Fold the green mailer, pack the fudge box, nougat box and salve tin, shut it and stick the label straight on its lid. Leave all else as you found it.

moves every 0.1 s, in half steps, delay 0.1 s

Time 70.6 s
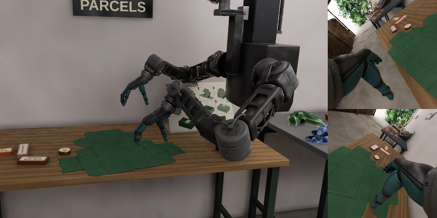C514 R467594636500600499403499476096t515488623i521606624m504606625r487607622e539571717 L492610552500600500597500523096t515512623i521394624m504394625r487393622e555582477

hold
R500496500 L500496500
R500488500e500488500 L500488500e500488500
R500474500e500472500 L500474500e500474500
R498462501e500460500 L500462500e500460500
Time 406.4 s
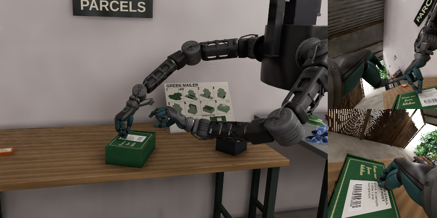C514 R459624600497599486438487423000t516543624i524550626m506548625r490542558e537533670 L493597577411540522543590510019t515477624i515430625m506456574r490459566e601578500

R552510491
R522524497m500497498r500500499
R504522499r500500499
R502514499
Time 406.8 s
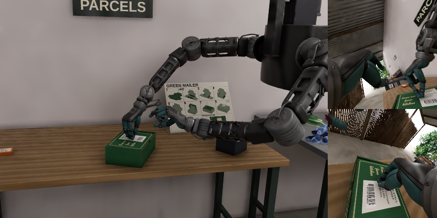C514 R467625599497599485438486423000t516542624i524550626m506548624r490543556e537528674 L493597577411540522543590510019t515477624i515430625m506456574r490459566e601578500

R504502499
R508490497
R523488494
R541490491
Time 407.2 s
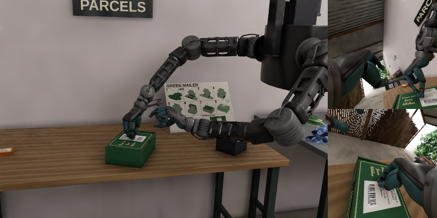C514 R468624598497599486438487423000t516543624i524550626m506548624r490543556e537527674 L493597577411540522543590510019t515477624i515430625m506456574r490459566e601578500

R555496488
R553500489
R534514493
R512526498
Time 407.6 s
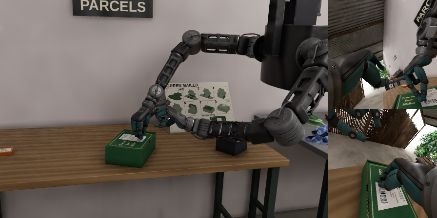C514 R479624597497599486438487423000t516543624i524550626m506548624r490543556e537520675 L493597577411540522543590510019t515477624i515430625m506456574r490459566e601578500

R502522499
R501510502t500506497i499495498m500498499
R503498501t500509497i498494498m499497499
R503482501
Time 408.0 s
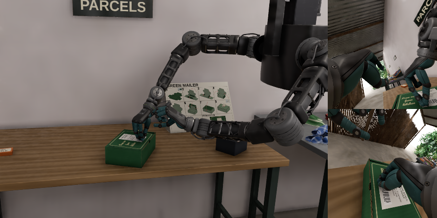C514 R479626596497599485438487423000t516543623i524550626m506548624r490543556e537522675 L493597577411540522543590510019t515477624i516430625m506456574r490459566e601578500

R501454502t500509497
R499434511m500497498
R501434540499498503500t500501499i501504501m501504500r500499502
R507448571499494503500t500486501i501513501m501517502r500499505
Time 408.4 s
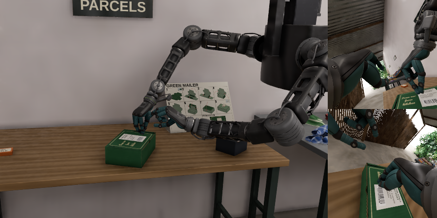C514 R479616598497599485438487423000t516543624i523551626m506548624r490543556e538514676 L493597577411540522543590510019t515477624i515430625m506456574r490459566e601578500

R511460596499494503500t499476501i501518500m501523502r500496507
R512462599497494503500t499477501i500520499m500519500r500498507
R512466599497492503500i500514499m500513499r500499506e549508604
R511466602497492503500e556510599
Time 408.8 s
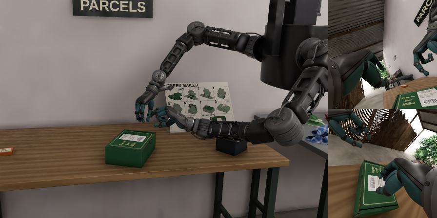C514 R481607617495598484442483420033t515521625i524570626m506570625r490540563e545509694 L493597577411540522543590510019t515477624i515430625m506456574r490459566e601578500

R511466602499494503500e561518594
R510468594499494503500e562526585
R506482561499496503500e543518553
Re517508520
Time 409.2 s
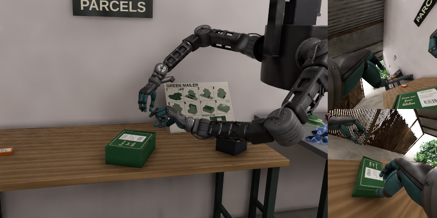C514 R483600637493598482446481418041t515518624i524575626m506575625r490540566e557513714 L493597577411540522543590510019t515477624i515430625m506456574r490459566e601578500

R500500500
R499500498
hold
hold
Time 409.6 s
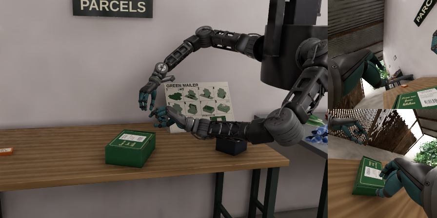C514 R483600638492598482446481418041t515518624i524575626m506575625r490540566e559514717 L493597577411540522543590510019t515477624i516430625m506456574r490459566e601578500

hold
hold
hold
hold
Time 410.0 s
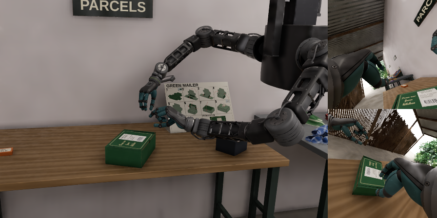C514 R483600638493598482446481418041t515518624i524575626m506575625r490540566e559514716 L493597577411540522543590510019t515477624i515430625m506456574r490459566e601578500

hold
hold
hold
hold
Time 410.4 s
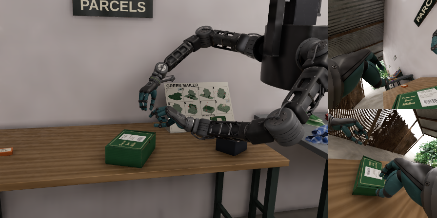C514 R483600638493598482446481418041t515518624i524575626m506575625r490540566e559514716 L493597577411540522543590510019t515477624i515430625m506456574r490459566e601578500

done
